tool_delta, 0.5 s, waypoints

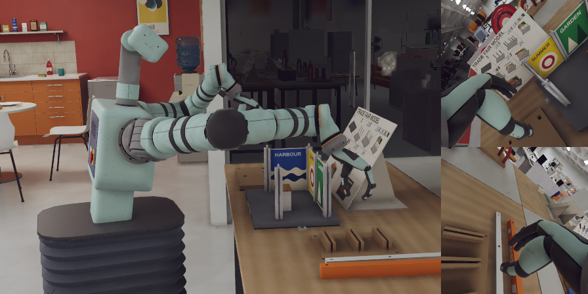R 321 396 1333, 0 100 0, 83 0 -56, 31, tips 10 18 104, 18 61 105, 3 62 106. L 95 316 1903, 4 100 -1, -100 4 -6, 61, tips 9 -3 104, 18 -77 105, 3 -77 105. Base. Camera 1413, -1 20 98, 100 3 0

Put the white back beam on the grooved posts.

R491549553499500556499t500500500i500500500m500500500 L335544472496499497500t500500500i500499500m500500500
